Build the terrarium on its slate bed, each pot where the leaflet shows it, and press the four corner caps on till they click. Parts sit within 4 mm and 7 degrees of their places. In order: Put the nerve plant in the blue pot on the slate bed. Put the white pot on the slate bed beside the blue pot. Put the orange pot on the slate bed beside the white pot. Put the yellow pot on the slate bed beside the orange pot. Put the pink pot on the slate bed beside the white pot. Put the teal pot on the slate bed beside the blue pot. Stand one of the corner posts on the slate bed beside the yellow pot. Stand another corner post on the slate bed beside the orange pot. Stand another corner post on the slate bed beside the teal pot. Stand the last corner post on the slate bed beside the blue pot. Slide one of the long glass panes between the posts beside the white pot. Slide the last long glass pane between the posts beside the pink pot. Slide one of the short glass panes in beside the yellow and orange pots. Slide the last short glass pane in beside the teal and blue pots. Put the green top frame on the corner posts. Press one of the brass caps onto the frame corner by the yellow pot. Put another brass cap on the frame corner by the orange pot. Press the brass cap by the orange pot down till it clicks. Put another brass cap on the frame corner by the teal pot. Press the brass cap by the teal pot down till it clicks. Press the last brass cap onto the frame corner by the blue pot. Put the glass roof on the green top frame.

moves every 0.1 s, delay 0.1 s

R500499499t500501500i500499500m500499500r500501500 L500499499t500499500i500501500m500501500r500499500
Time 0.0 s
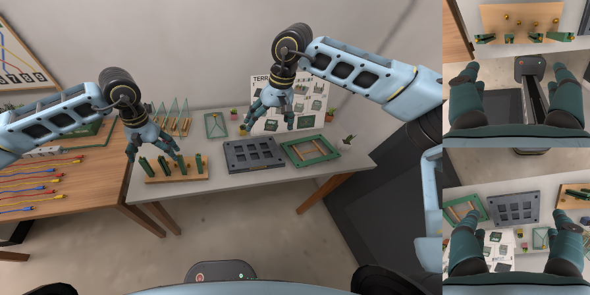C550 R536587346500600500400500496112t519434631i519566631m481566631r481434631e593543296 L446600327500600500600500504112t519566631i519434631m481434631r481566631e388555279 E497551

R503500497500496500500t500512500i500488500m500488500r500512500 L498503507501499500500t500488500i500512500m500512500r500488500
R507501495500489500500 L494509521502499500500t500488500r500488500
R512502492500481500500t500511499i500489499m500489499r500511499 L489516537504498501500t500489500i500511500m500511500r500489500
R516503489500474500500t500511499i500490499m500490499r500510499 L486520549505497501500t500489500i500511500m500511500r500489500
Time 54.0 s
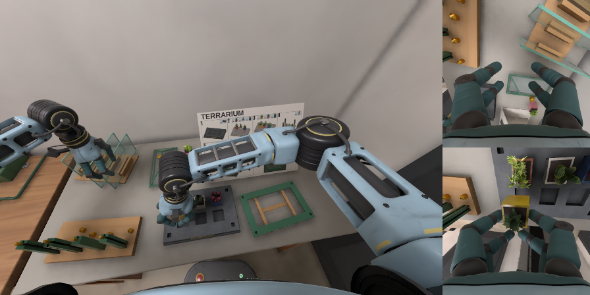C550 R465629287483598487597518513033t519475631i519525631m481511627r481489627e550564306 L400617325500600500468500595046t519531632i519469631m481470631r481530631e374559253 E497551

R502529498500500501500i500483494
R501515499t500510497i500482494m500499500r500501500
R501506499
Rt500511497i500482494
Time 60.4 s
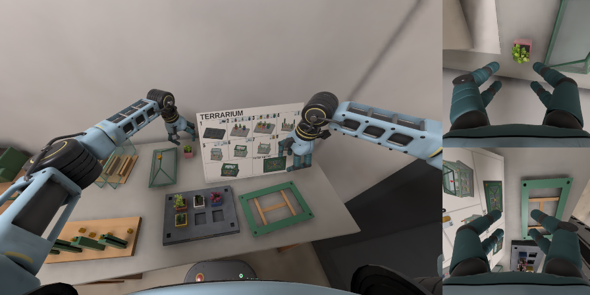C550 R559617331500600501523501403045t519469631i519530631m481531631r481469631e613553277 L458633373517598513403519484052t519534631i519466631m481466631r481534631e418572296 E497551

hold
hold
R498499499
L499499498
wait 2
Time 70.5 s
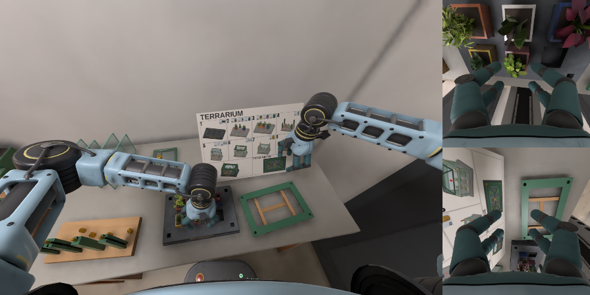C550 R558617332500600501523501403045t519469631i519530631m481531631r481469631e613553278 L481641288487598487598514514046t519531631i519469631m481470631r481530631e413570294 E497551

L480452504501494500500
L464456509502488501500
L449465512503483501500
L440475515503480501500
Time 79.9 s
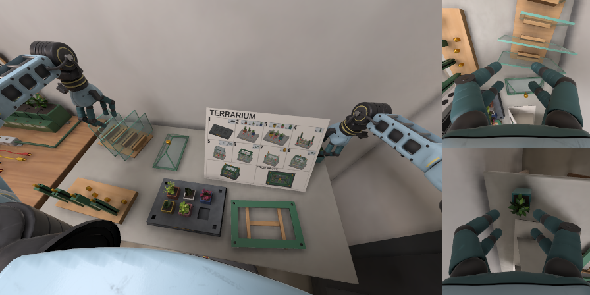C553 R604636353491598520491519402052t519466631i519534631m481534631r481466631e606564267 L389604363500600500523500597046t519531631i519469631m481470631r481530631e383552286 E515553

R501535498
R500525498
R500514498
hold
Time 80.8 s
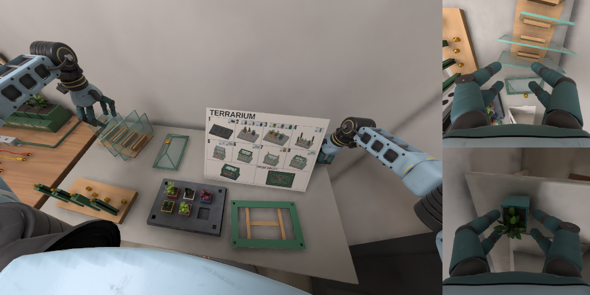C553 R604649352491598520491519402046t519469631i519532631m481531631r481469631e602570269 L389604363500600500523500597046t519531631i519469631m481470631r481530631e383552286 E515553

Rt500504500i500496500m500495500r500505500
Rt500504501i500496501m500496501r500504501
Rt500500501i500500501m500499501r500501501
Rt500512496i500480494m500481494r500519494
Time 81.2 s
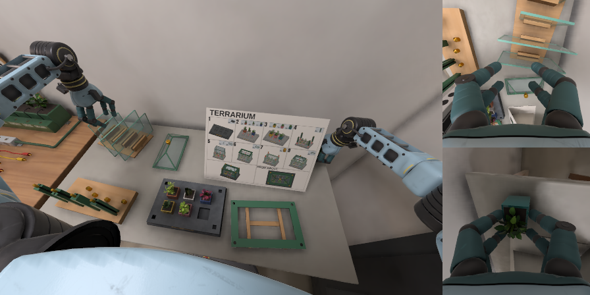C553 R604649352491598520491519402037t519473631i519527631m481525631r481475631e602570269 L389604363500600500523500597046t519531631i519469631m481470631r481530631e383552286 E515553

Rt500523491i500464484m500465484r500534484
Rt500527488i500460478m500464479r500536479
R501498499t500522491i500465483m500483490r500517490
R501494499t500520494i500467486m500489495r500512495
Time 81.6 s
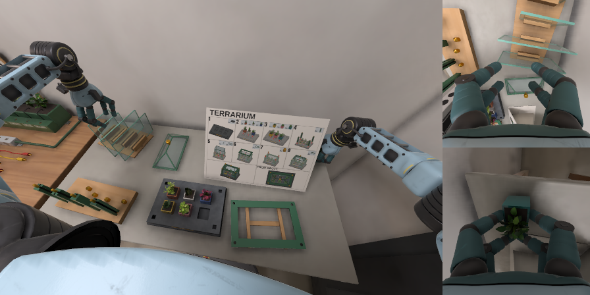C553 R604649352491598520491519402032t519477629i519525631m481505624r481495624e602570269 L389604363500600500523500597046t519531631i519469631m481470631r481530631e383552286 E515553

R500483499t500517495i500471489m500493497r500508497
R500470498t500515497i500474491m500495499r500505499
R500454498t500513497i500477493m500497500r500502500e513475493
R501441498t500511497i500480494m500500501r500500501
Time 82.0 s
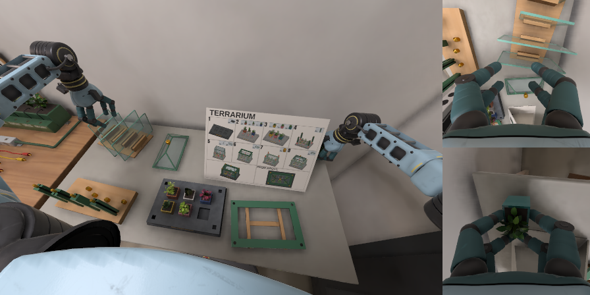C553 R604642352491598520491519402033t519476630i519525631m481506626r481494626e604568267 L389604363500600500523500597046t519531631i519469631m481470631r481530631e383552286 E515553

R500433498500500500500t500508498i500484495m500503501r500497501
R500430498t500506499i500487497m500506502r500494502
R500430499t500504499i500490497m500508502r500492502
R500430499i500492498m500508502r500492502
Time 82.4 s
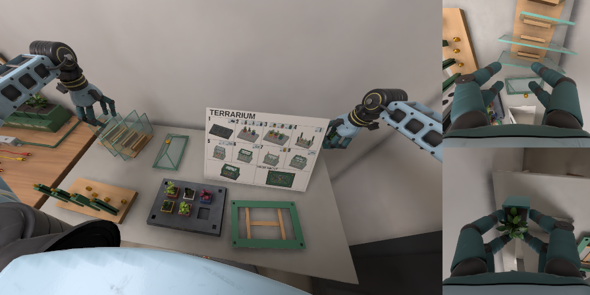C553 R604623352492598520491520402033t519476631i519526631m481509627r481491627e609558265 L389604363500600500523500597046t519531631i519469631m481470631r481530631e383552286 E515553

R500430499t500504499
R499430498t500507499i500487497m500499500r500501500
R496431496500499500500t500510498i500482495m500492498r500508498
R491432493499497500500t500513496i500479493m500489496r500511496
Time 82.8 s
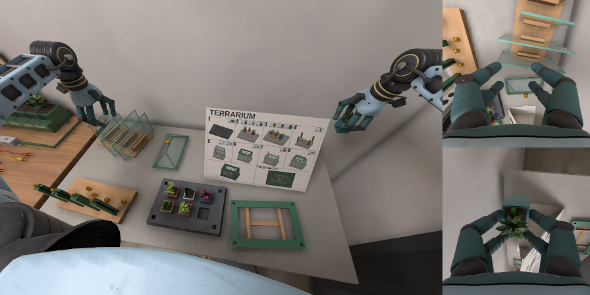C553 R604596352492598520491520402034t519475631i519525631m481515629r481485629e610548264 L389604363500600500523500597046t519531631i519469631m481470631r481530631e383552286 E515553

R478439486499492499500t500512497i500481494m500493497r500507497
R466449480498487499500t500509498i500484496m500500499r500500501
R453467473498483498500t500507499i500488497m500505502r500495502
R446483469498481498500t500505499i500490498m500507503r500493503
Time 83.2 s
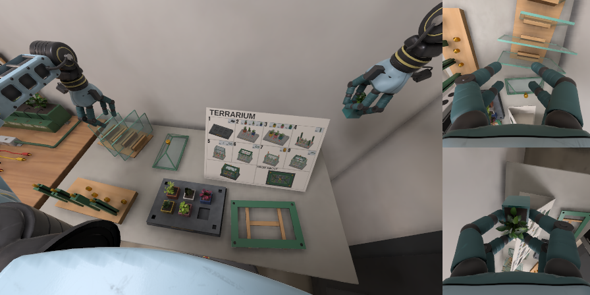C553 R596576348491598519501519402033t519476631i519525631m481508626r481492627e610540263 L389604363500600500523500597046t519531631i519469631m481470631r481530631e383552286 E515553

R442496466498479499500t500504499i500492498m500508503r500493502
R441503465498478499500i500493498r500494502
R441506465498478500500t500504499m500504501
R441507465498478500500t500506499i500489497m500499500r500500499e498499503
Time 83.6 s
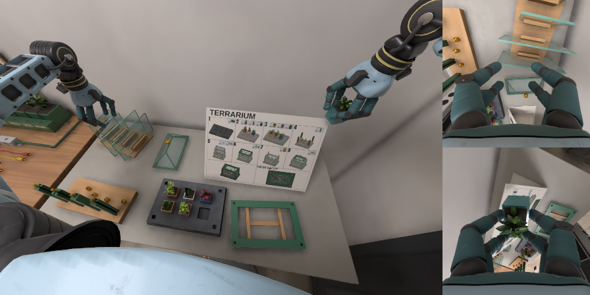C553 R576574337490598515525517405034t519475631i519526631m481516629r481484630e611539261 L389604363500600500523500597046t519531631i519469631m481470631r481530631e383552286 E515553

R440507465498478500500t500508498i500486496m500496498r500504498e496498505
R440507465498478500500t500509498i500484496m500494498r500506498
R440508465498478501500
R441508466498478501500i500486496
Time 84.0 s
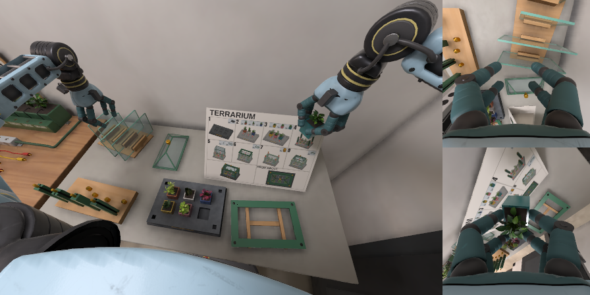C553 R555577325488599510549515414033t519475631i519525631m481512628r481488628e611539262 L389604363500600500523500597046t519531631i519469631m481470631r481530631e383552286 E515553

R441508465498478501500t500508498i500487496m500500501r500499500
R441507465498478501500t500506499i500489497m500503501r500497501
R440507465499479501500i500490497m500504501r500496501
R440507465499479502500t500505499i500491498m500504501r500496501
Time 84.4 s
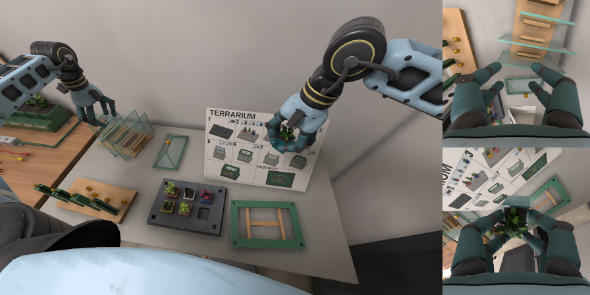C553 R534580314486599505569514429034t519475631i519525631m481512629r481487628e606539267 L389604363500600500523500597046t519531631i519469631m481470631r481530631e383552286 E515553

R440508465499478502500r500497501
R440508465499478503500i500490497m500501500r500499500
R440508465499478503500t500507498i500487496m500498499r500502499e464498524
R441508465500479503500t500508498m500497499r500503499e460498523
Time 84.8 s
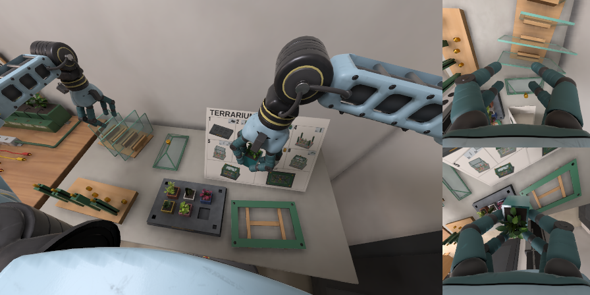C553 R513583302484599500585514449034t519475631i519525631m481515629r481485629e596539276 L389604363500600500523500597046t519531631i519469631m481470631r481530631e383552286 E515553

R442512466500479503500t500509498i500486496m500496499r500504499
R444519467500480503500i500485496r500504499
R450531470500482503500i500486497r500502500
R458543474500485503500t500508498i500487497m500501500r500499500
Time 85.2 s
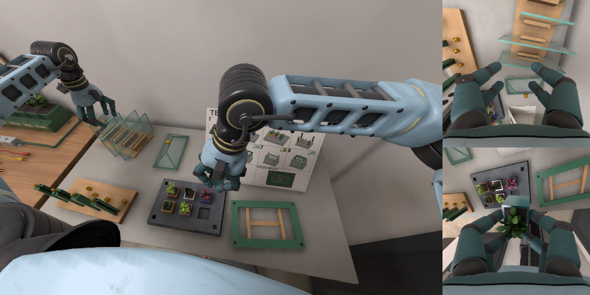C553 R494588291482598496594516471033t519475631i519525631m481512628r481489628e581539284 L389604363500600500523500597046t519531631i519469631m481470631r481530631e384552286 E515553

R470554481500489503500t500506499i500489497m500502501r500497501
R482561488500493503500t500505499i500490497m500504501r500496501
R492565493500496502500i500491498m500504501r500496501
R497567496t500505499i500492498r500497501
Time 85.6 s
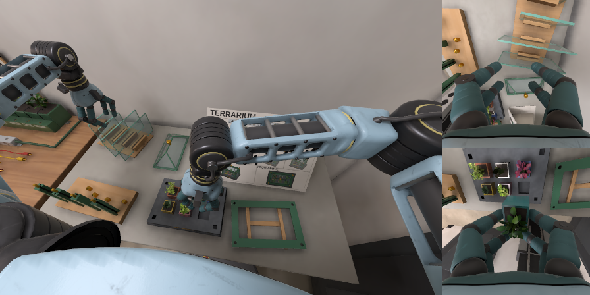C553 R484607286481598493597518483034t519475631i519525631m481514629r481486629e571547288 L389604363500600500523500597046t519531631i519469631m481470631r481530631e384552286 E515553

R500568497i500490498m500501501r500499501
R500566498t500507498i500488496m500498499r500502499
R501555498t500508498i500487496m500496499r500504499
R501541499m500497499r500503499
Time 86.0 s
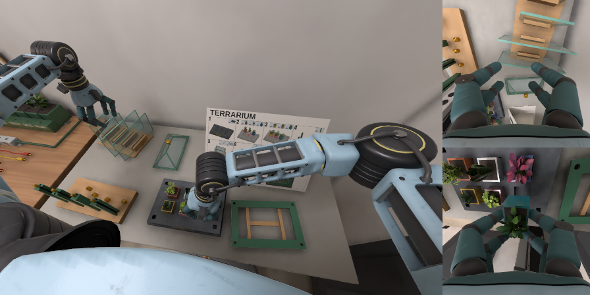C553 R483630285480598492597518484034t519475631i519525631m481515629r481485629e569558288 L389604363500600500523500597046t519531631i519469631m481470631r481530631e384552286 E515553

R501524498i500488497
Rt500507498m500501500r500499500
Rt500506499i500489498
Ri500490498m500502501r500498501
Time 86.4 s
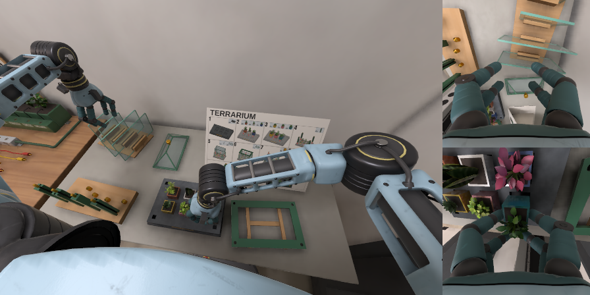C553 R483639285480598492597519484034t519475631i519525631m481513629r481487628e568564288 L389604363500600500523500597046t519531631i519469631m481470631r481530631e384552286 E515553

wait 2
R501500499t500505498m500501500r500499500
Rt500504499i500491498m500502500r500498500
R501501499i500492498
Rt500506499i500488497m500499500r500501500
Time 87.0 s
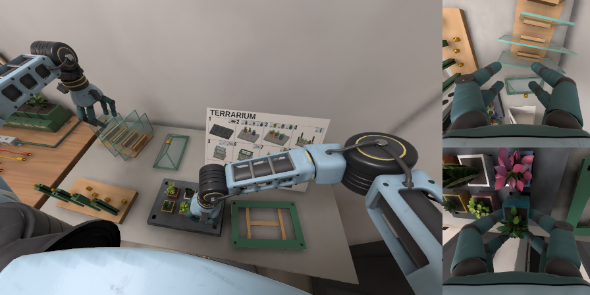C553 R483639285480598493597519484034t519475631i519525632m481515629r481485629e568564288 L389604363500600500523500597046t519531631i519469631m481470631r481530631e384552286 E515553

Rt500509498i500485495m500494498r500506498
R500500499t500510498i500483495m500493498r500507498
Rt500509498i500485496m500496499r500505499
Rt500508498i500487496m500499500r500501500
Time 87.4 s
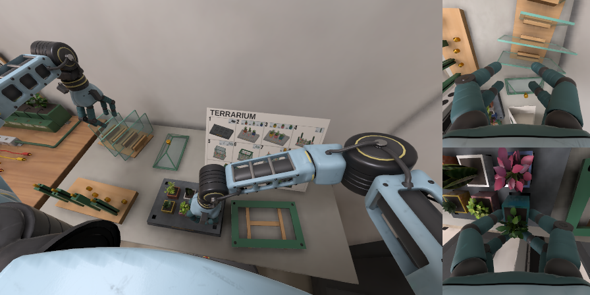C553 R483639285480598493597519484033t519475631i519525631m481513628r481487628e568564288 L389604363500600500523500597046t519531631i519469631m481470631r481530631e384552286 E515553

Rt500506498i500489497m500504501r500496501
Rt500505499i500491498m500506502r500494502
Rt500504499i500493498m500506502r500494502
R501500499t500506499i500491498m500502501r500498501
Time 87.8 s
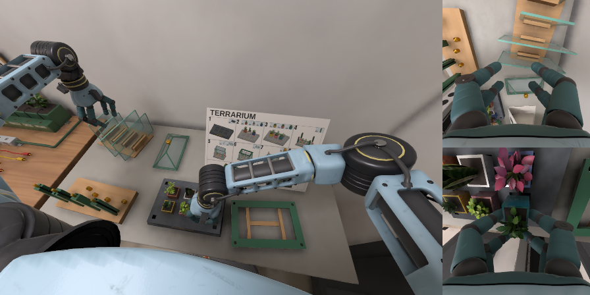C553 R483639285480598493597519484034t519475631i519525631m481514629r481486629e567564288 L389604363500600500523500597046t519531631i519469631m481470631r481530631e384552286 E515553

R500503500500499497500t500507499i500488497m500499500r500501500
R500506500500498494500t500508498i500487496m500496498r500503498
R500510500m500497499r500503499
R500512499t500506499i500489497m500499500r500501500
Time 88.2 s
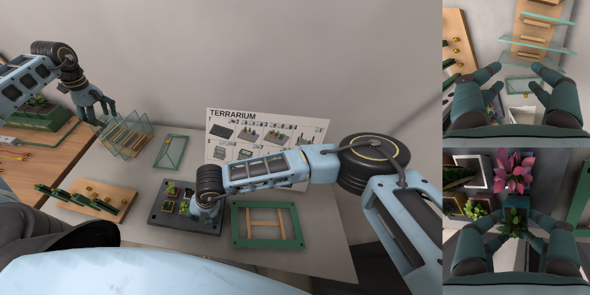C553 R483641285484598492598515486034t519475631i519525631m481514629r481486629e565564288 L389604363500600500523500597046t519531631i519469631m481470631r481530631e384552286 E515553

R501513499m500501501r500499501
R501511499t500505499i500490498m500502501r500498501
R501507499i500491498m500503501r500497501
Rt500504499i500492498
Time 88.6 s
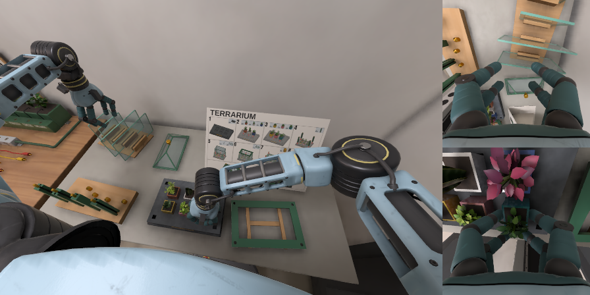C553 R483645286485599492598513486034t519475631i519525631m481514629r481486629e563566288 L389604363500600500523500597046t519531631i519469631m481470631r481530631e384552286 E515553

Ri500493498m500503500r500497500
hold
Rt500506499i500490498m500499500r500501500
Rt500505499i500491498m500497499r500503499
Rt500502500i500497500m500499500r500501500
Rt500499500i500501500m500502500r500498500
Rt500496500i500503500m500505501r500495501
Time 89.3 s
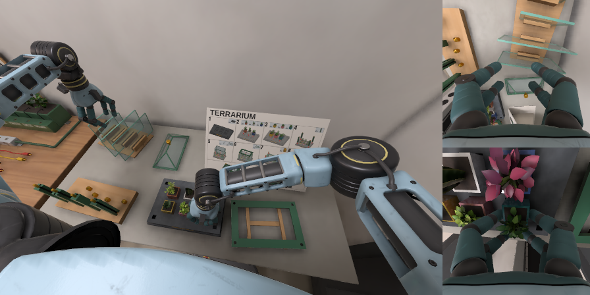C553 R483646286485599492598513486035t519475631i519526631m481515629r481485629e563566288 L389604363500600500523500597046t519531631i519469631m481470631r481530631e384552286 E515553

Rt500495500i500505500m500507501r500493501
Rt500494500i500507500m500512501r500488501
R501500499t500498500i500503500
Rm500508501r500492501
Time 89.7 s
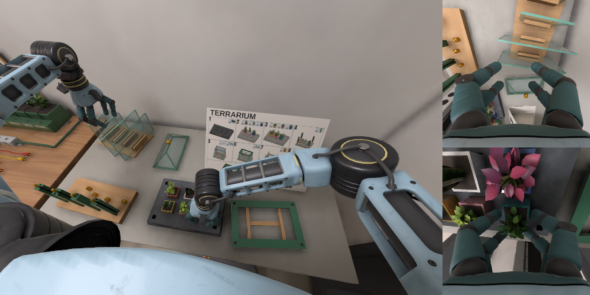C553 R483646286485599492598513486044t519470631i519530631m481522630r481478630e563566288 L389604363500600500523500597046t519531631i519469631m481470631r481530631e384552286 E515553

R501498499i500499500
R500486499
R500472499
R501461499
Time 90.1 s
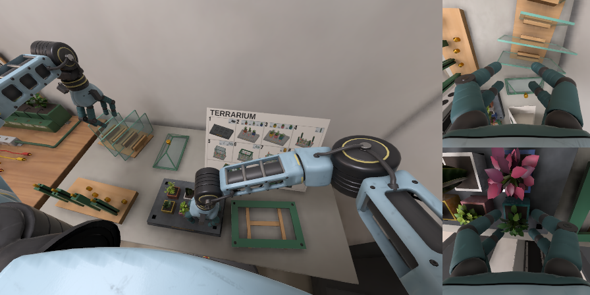C553 R483645286485599492598514486046t519469631i519531631m481530631r481470631e564566288 L389604363500600500523500597046t519531631i519469631m481470631r481530631e384552286 E515553

R505458499500501499500
R520462500499507498500
R539469501499514497500
R556480502498520497500
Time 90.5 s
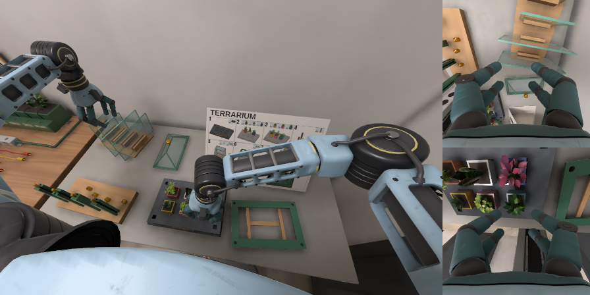C553 R486630286486599493597513482046t519469631i519531631m481530631r481470631e567559289 L389604363500600500523500597046t519531631i519469631m481470631r481530631e384552286 E515553

R566489502498523496500
R570497502498525495500
R570501502498526495500e556490472
R570503503498526495500e554490467
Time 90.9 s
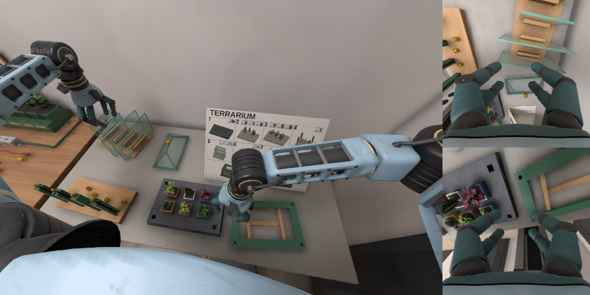C553 R508626287488599495589509456046t519469631i519531631m481530631r481470631e586554283 L389604363500600500523500597046t519531631i519469631m481470631r481530631e383552286 E515553

R570503503498526495500
R571503503498526495500
R572503502498526495500
R572503502499526496500
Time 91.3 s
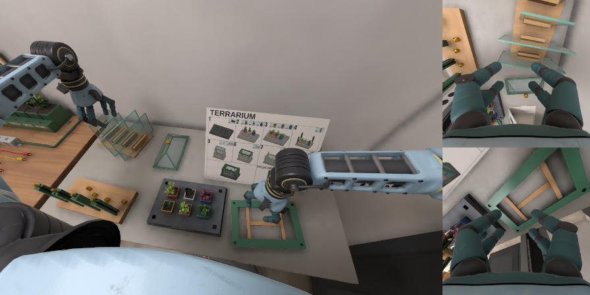C553 R532627288491600496571504430046t519469631i519531631m481530631r481470631e605551270 L389604363500600500523500597046t519531631i519469631m481470631r481530631e383552286 E515553

R571502502499526496500
R571502503500526496500
R571503503500526495500e523498448
R571503502500526495500e517498452
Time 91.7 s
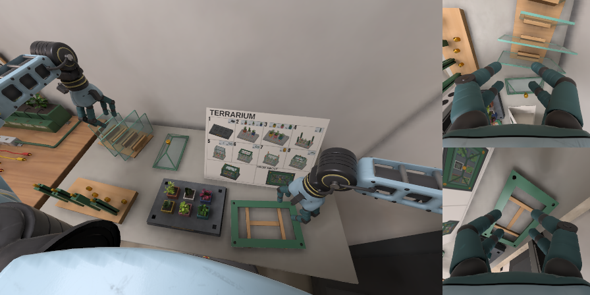C553 R553627290493600498550501413046t519469631i519531631m481530631r481470631e619551251 L389604363500600500523500597046t519531631i519469631m481470631r481530631e383552286 E515553

R571503502500526496500
R571503502500526496500
R570503502500525496500
R561503502501522497500
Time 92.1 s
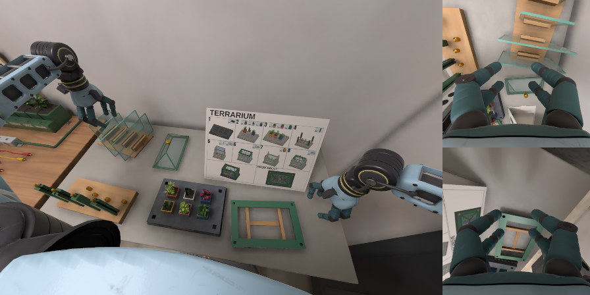C553 R580629291497600499517500402046t519469631i519531631m481530631r481470631e624551233 L389604363500600500523500597046t519531631i519469631m481470631r481530631e383552287 E515553

R548502501501518497500
R530501500501511498500
hold
hold
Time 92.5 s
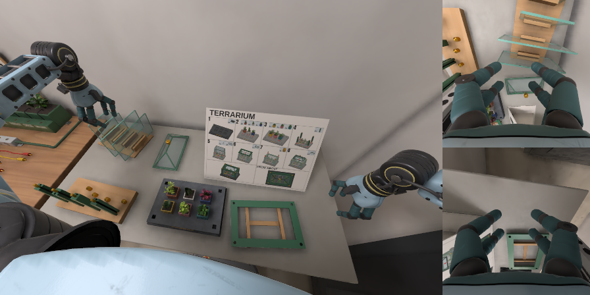C553 R596629292499600501498501400046t519469631i519531631m481530631r481470631e625552225 L389604363500600500523500597046t519531631i519469631m481470631r481530631e383552287 E515553

hold
hold
B497500500
B488498500
B475496500
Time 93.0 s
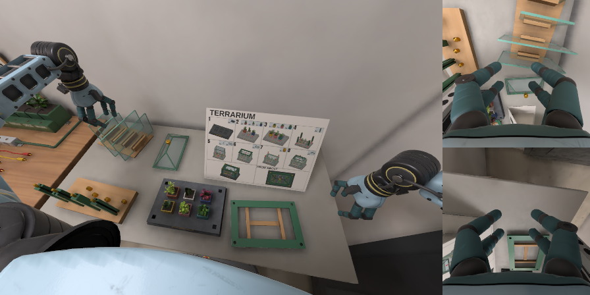C553 R596629292500600501498501400046t519469631i519531631m481530631r481470631e625552224 L389604363500600500523500597046t519531631i519469631m481470631r481530631e383552286 E515553

B462494500
B451492500
B443491500
B438490500
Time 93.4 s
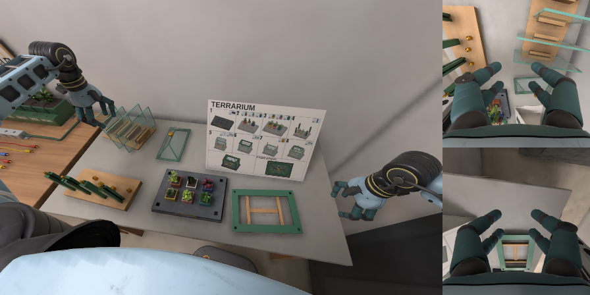C553 R596629291500600500498500400046t519469631i519531631m481530631r481470631e625552222 L389604362500600500522500597046t519531631i519469631m481470631r481530631e383552284 E515553

B437490500
B438490500
B443491500
B450492500
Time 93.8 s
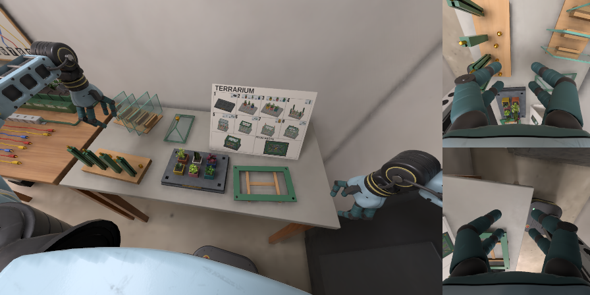C553 R596629292500600501498501400046t519469631i519531631m481530631r481470631e625552221 L389604363500600500523500597046t519531631i519469631m481470631r481530631e383552284 E515553

B460494501
B471496500
B485498500
hold
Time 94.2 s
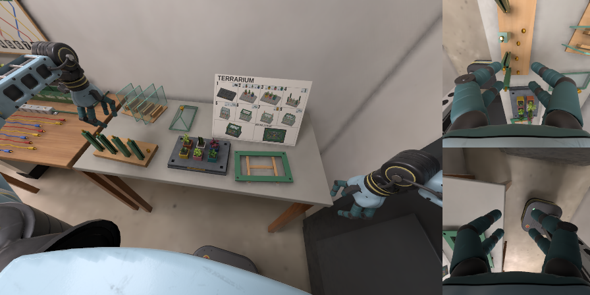C552 R596629293500600501498501400046t519469631i519531631m481530631r481470631e625552226 L389604364500600501523500597046t519531631i519469631m481470631r481530631e383552289 E515553

hold
hold
hold
hold
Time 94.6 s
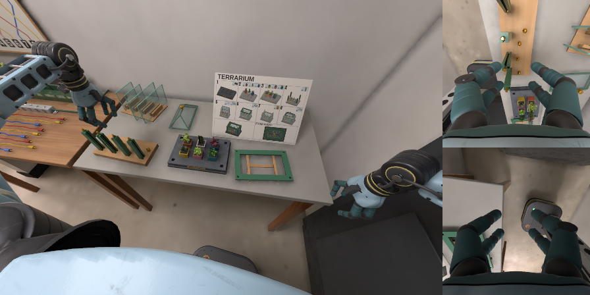C553 R596630292500600500498500400046t519469631i519531631m481530631r481470631e625552224 L389604363500600500523500597046t519531631i519469631m481470631r481530631e383552286 E515553

hold
hold
hold
L488498500t500495500i500505500m500504500r500496500
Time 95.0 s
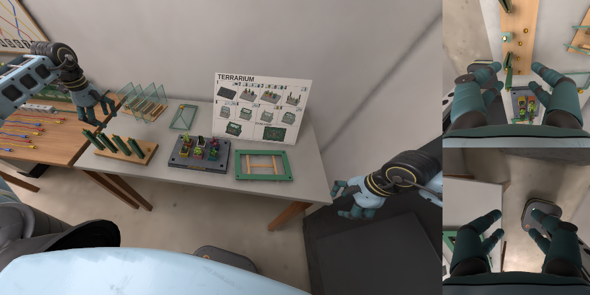C553 R596629292500600501498501400046t519469631i519531631m481530631r481470631e625552224 L389604363500600500523500597046t519531631i519469631m481470631r481530631e383552287 E515553

L474497498t500492499i500512498m500512498r500488498
L458496497t500496500i500504500m500503500r500497500
L449497498t500490498i500515496m500514497r500486497
L445502499t500501501i500498501m500497501r500503501
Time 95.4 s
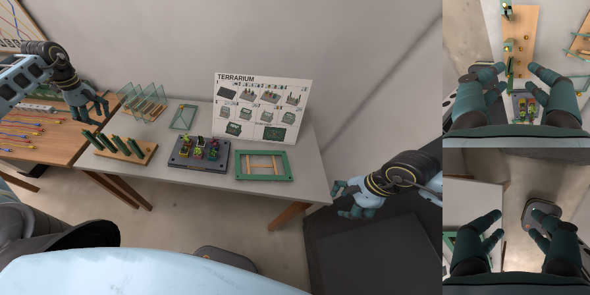C553 R596629292500600501498501400046t519469631i519531631m481530631r481470631e625552224 L381604363500600500523500597033t519525631i519476630m481477630r481523630e383552286 E515553

L448508499t500503501i500496501
L463515499
L479518498
L492514498
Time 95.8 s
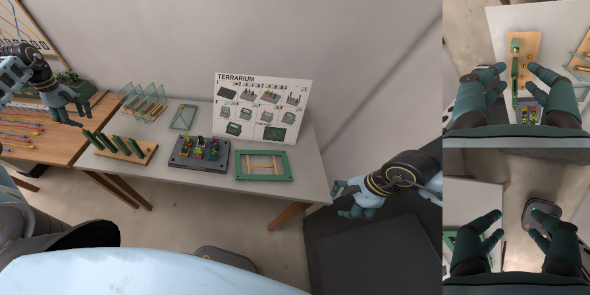C553 R596629292500600501498501400046t519469631i519531631m481530631r481470631e625552224 L365605363501600500523500597033t519525631i519476631m481476631r481524631e385553290 E515553

L498507499
hold
L501500499
hold
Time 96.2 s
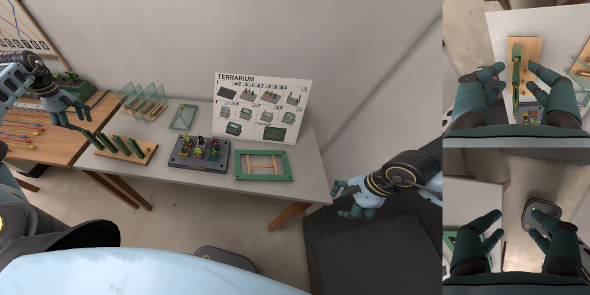C553 R596629292500600501498501400046t519469631i519531631m481530631r481470631e625552224 L362610363500600500523500597036t519526631i519474631m481474631r481526631e386554290 E515553

L500500498
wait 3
L501499499
hold
L502499499
L502499499
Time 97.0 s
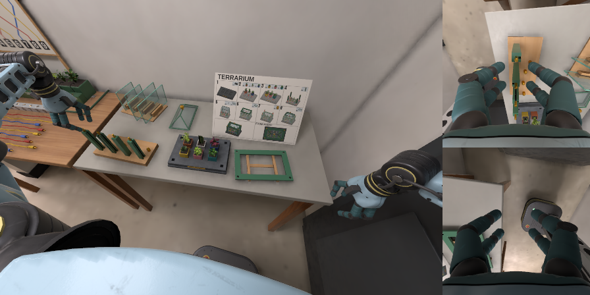C553 R596629292500600501498501400046t519469631i519531631m481530631r481470631e625552224 L362610363500600500523500597036t519526631i519474631m481474631r481526631e385554290 E515553

L502499499
hold
hold
L501511498
L501523498500501500500
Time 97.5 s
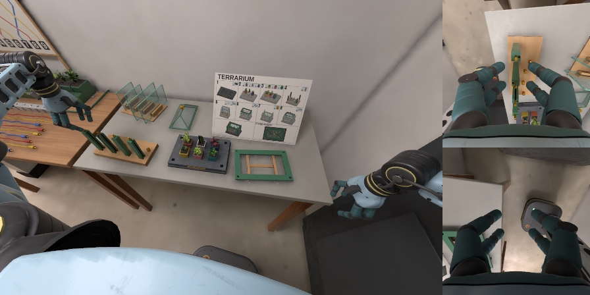C553 R596629292500600501498501400046t519469631i519531631m481530631r481470631e625552224 L362610363500600500523500597036t519526631i519474631m481474631r481526631e385554290 E515553

L501532498
L501534498
L501528498
L501520499
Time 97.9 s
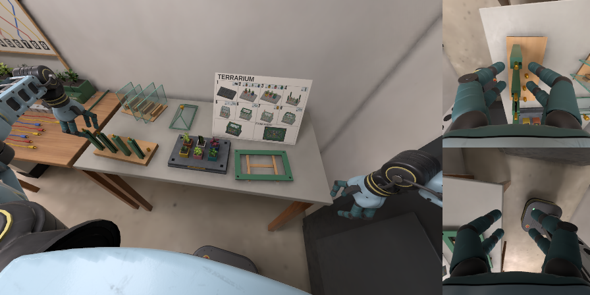C553 R596629292500600501498501400046t519469631i519531631m481530631r481470631e625552224 L363621363500600500523500597036t519526631i519474631m481474631r481526631e386556290 E515553

L500510499
hold
hold
hold
